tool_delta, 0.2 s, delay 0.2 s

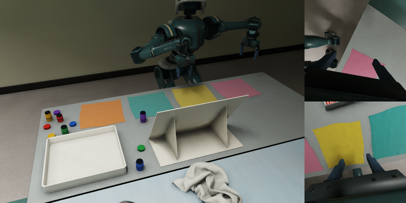R 179 638 1334, -1 100 0, -96 0 -29, 66. L 656 637 1605, 0 100 1, 52 1 -86, 110. Base. Camera 807, -1 53 85, 100 2 0

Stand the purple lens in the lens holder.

R500500500 L500500500 B517433500
